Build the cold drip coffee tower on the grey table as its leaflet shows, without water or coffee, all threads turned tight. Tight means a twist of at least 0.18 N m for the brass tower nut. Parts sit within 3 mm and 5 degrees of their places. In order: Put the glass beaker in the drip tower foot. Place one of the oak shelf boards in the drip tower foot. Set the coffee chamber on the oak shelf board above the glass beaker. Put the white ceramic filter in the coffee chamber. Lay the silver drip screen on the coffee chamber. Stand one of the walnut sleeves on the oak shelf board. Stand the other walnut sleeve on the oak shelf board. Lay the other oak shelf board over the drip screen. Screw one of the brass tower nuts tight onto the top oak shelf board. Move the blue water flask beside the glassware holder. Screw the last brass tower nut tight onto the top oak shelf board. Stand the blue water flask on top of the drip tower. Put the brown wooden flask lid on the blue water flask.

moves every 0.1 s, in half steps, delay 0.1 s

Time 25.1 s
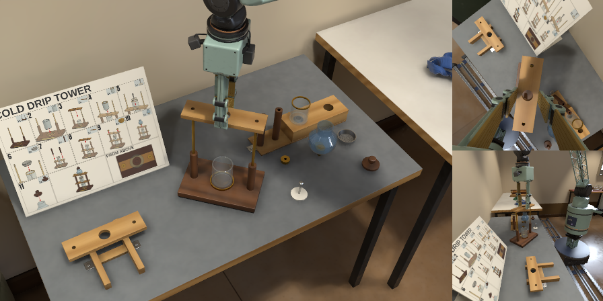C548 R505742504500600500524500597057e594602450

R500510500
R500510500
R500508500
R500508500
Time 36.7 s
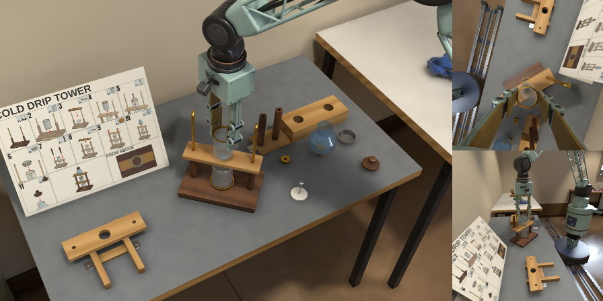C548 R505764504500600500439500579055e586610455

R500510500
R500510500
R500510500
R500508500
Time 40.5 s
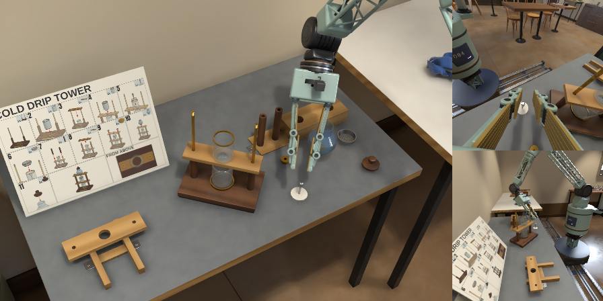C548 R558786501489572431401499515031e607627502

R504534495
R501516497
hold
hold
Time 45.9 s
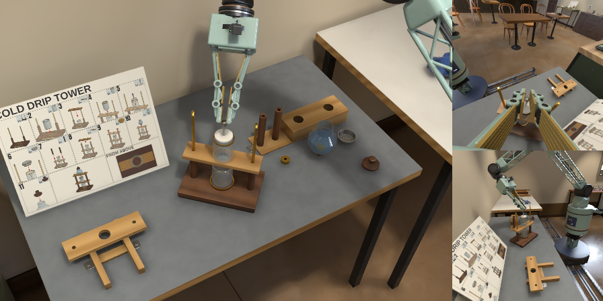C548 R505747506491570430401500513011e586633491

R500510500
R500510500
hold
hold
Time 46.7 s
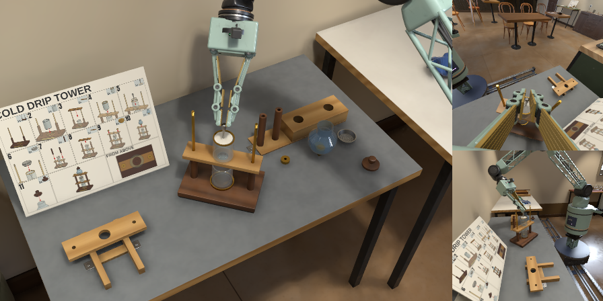C548 R505750506491571430401500513011e585634491

R501552502
R500546500
R500534500
R500520500
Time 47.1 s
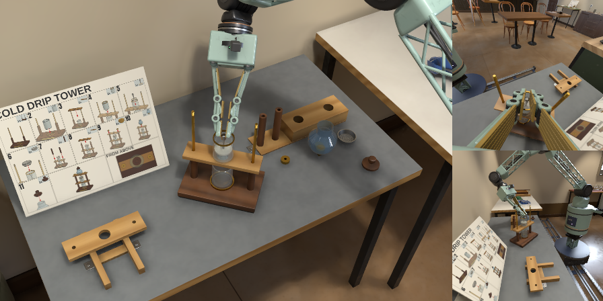C548 R505761506491570429401500513011e583639494

R498514501
R500508500
hold
hold
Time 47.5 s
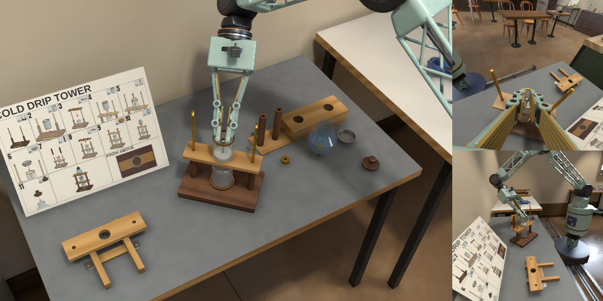C548 R505764506491570430401500513011e582640495

R500500500500500500510
R500500500500500500505
hold
hold
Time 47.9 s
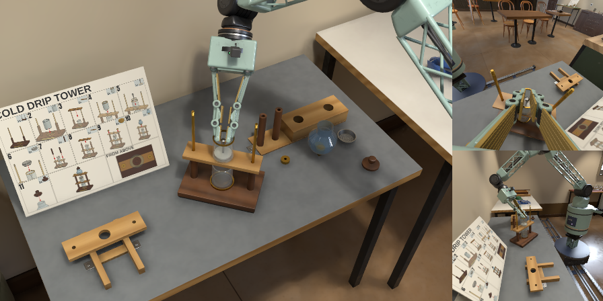C548 R505764506491570430401500513019e582640495

R500494500
R500482500
R500464504502500499500
R505448511
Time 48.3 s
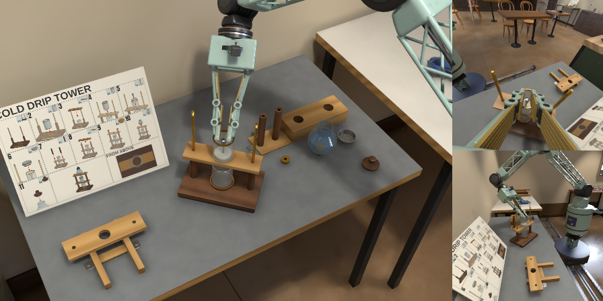C548 R505762506491570430401500513017e583639494

R513452527504498500540
R523476552509498499540
R532502572513498499540
R542518587515498498540
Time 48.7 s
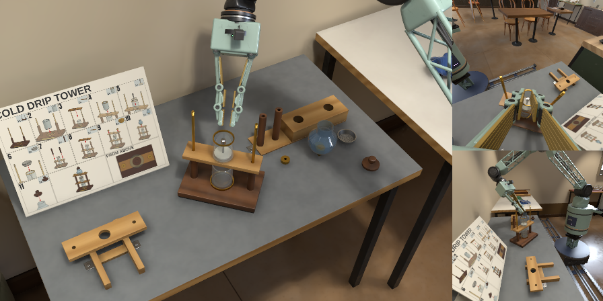C548 R507753512492574433401500512022e586635494

R548528590517496496540
R555534586518496498529
R566534577521496499500
R576536570524496497500
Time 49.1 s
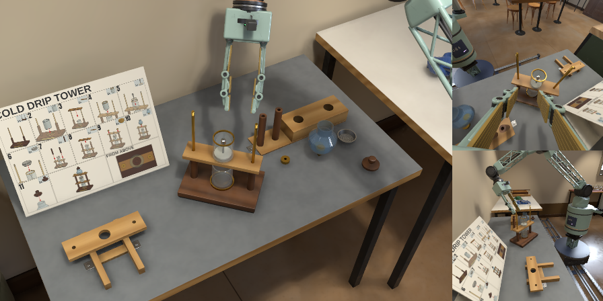C548 R517758531494581441401500510057e591637500

R584536561524496497500
R589536550526496496500
R596534539526496496500
R600534526526496496500
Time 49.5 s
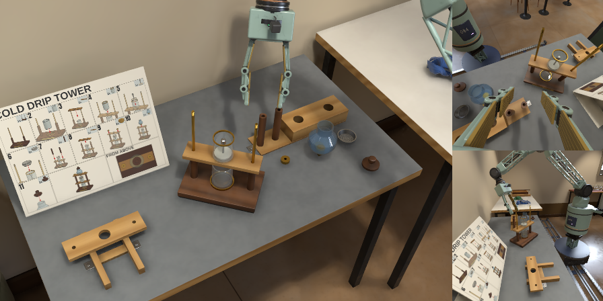C548 R535766544496588454400499508078e599632502

R601534521526496496500
R601532514526494496500
R604532510524494497500
R605532509524496497500
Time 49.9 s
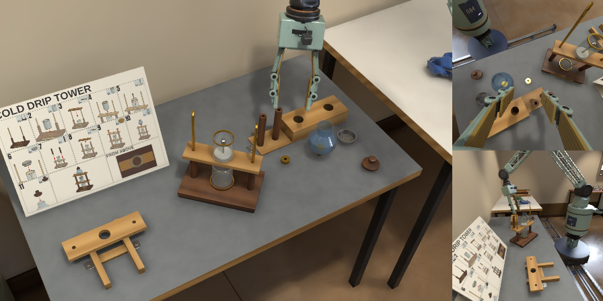C548 R556774549497595468400499505078e610621498

R604532510523496495500
R602534508523496495500
R602536511523496495500
R601538509523496495500
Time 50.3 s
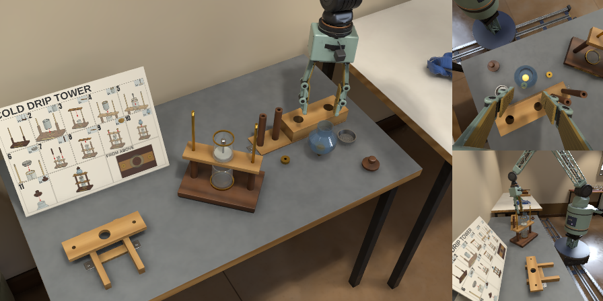C548 R578781551498599483400498503078e621613494

R588548508518496495500
R570564505517498496500
R548570505511498495500
R526564500507498496500
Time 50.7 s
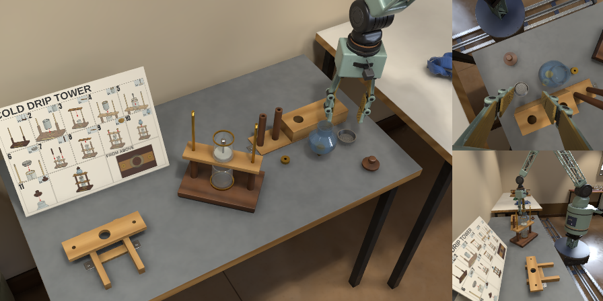C548 R597792554498600497400498500078e628611495

R512550500
R506532498
R502516499
hold
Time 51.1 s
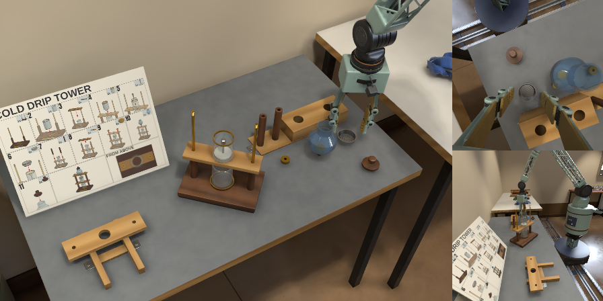C548 R600802554500600499400500499079e627616501

hold
R500500500
hold
R500504500
R502510499
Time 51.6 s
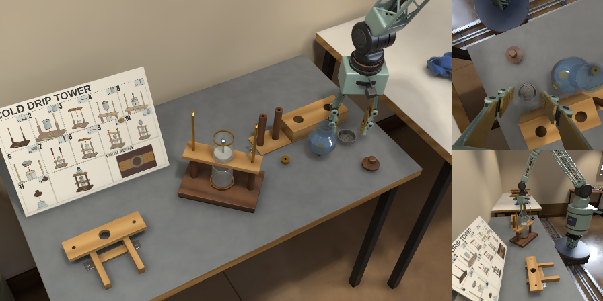C548 R600803554500600500400500499078e626616501

R503520501
R501528502
R500526500
R500518500
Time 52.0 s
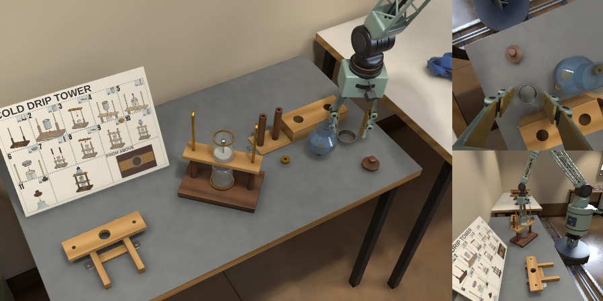C548 R601807554500600500400500499078e625619503

R500508500
hold
hold
R500500500500500500460
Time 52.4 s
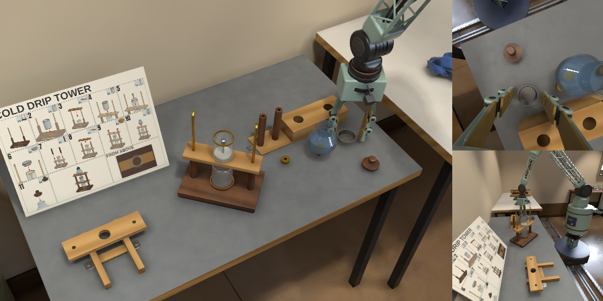C548 R601810554500600500400500499079e624620505

R500502500500500500460
R500502500500500500460
R500500500500500500460
R500500500500500500460
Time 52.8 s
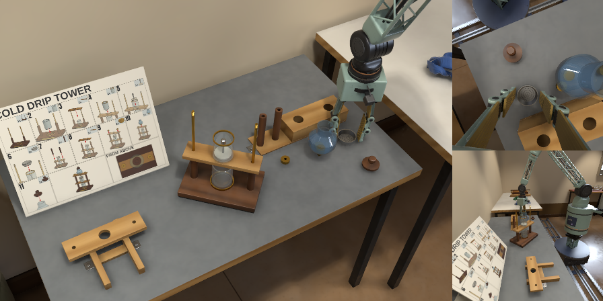C548 R601810554500600500400500499061e624621505

R500500500500500500490
R500500500500500500490
R500500500500500500490
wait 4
R500486500
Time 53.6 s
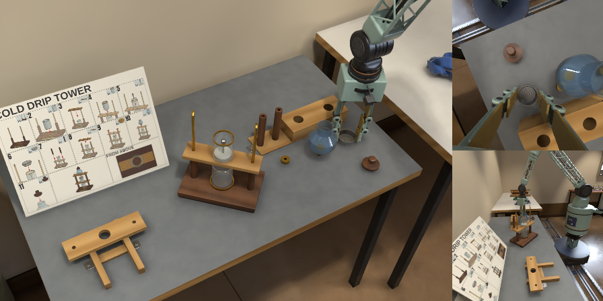C548 R601810554500600500400500499056e624621505

R500470500
R500442500
R497418499500502500500
R488400496500506500500
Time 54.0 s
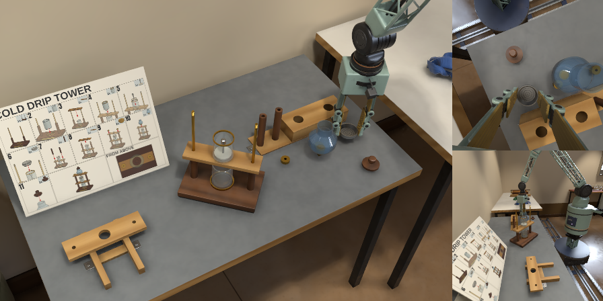C548 R601801554500600500400500500056e626616501

R476396492499510498500
R461400487497514499500
R446406482497520499500
R432418479497526499500
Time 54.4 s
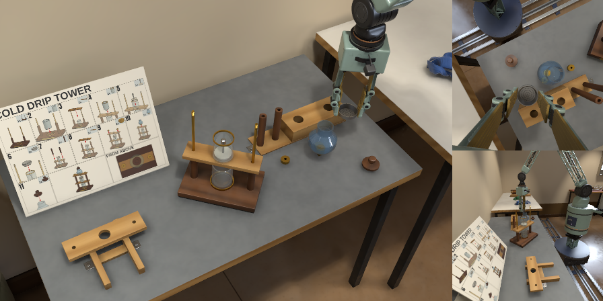C548 R594779552500600501400500509056e630604487

R418430476498530501500
R410442474498534501500
R405450473498536501500
R403454471498538501500
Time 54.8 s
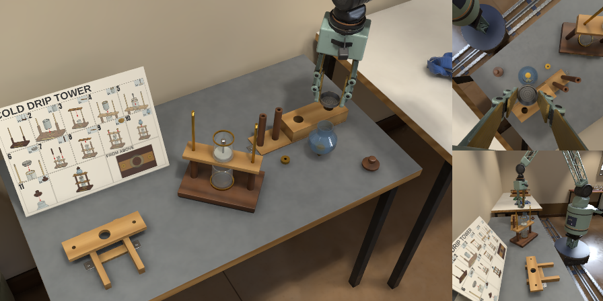C548 R577764547501600501405501532056e626599476

R402456470499538503500
R402458470499538503500
R402458470499538503500
R404462469498536504500
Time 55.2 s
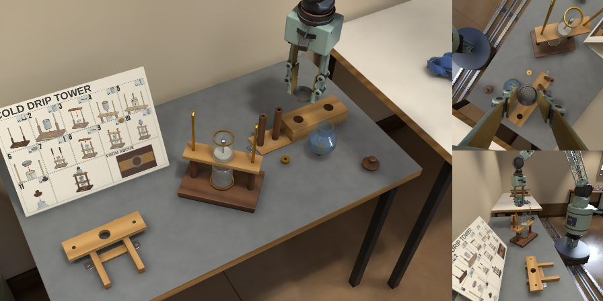C548 R556754540502600501418501558056e617598469

R405466463498536504500
R408476459499538503500
R411480453499538503500
R415488448499538503500
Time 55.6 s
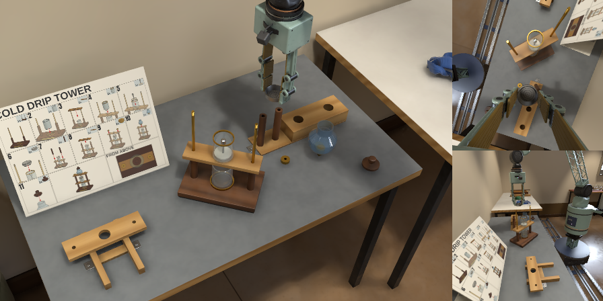C548 R536747532501600500438501578056e609600464

R418494446499536503500
R421506439499536503500
R422512434499538503500
R429518429499536503500
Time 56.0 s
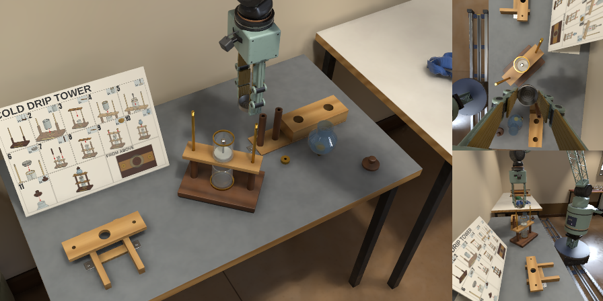C548 R518747519501600501462500593056e600602458

R437522431498532504500
R451528446498524504500
R466532462498518504500
R483530480
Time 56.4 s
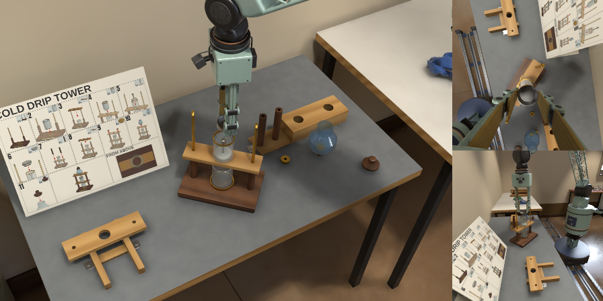C548 R506752506501600501484499599056e591605453

R496522493
R502512499498500501500
hold
hold
